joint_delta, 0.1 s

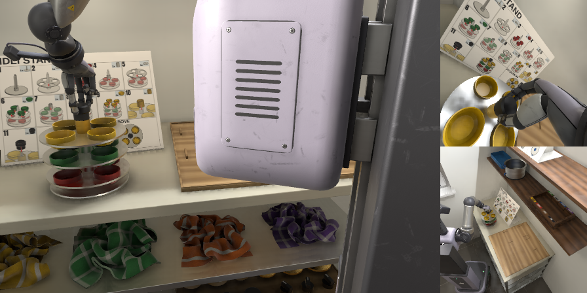R joints 144 6 6 103 118 52 -58, 507 -247 185, 0 0 -100, 23 -97 0, 34, tips 12 14 105, 20 61 106, 5 61 106, -9 34 56. Torso joints 796. Base. Camera -21 400 384, 28 -89 -35, -95 -30 0

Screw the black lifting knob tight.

R497499501497506505505483t503532490i498486496m500487494r500500498 B500500500
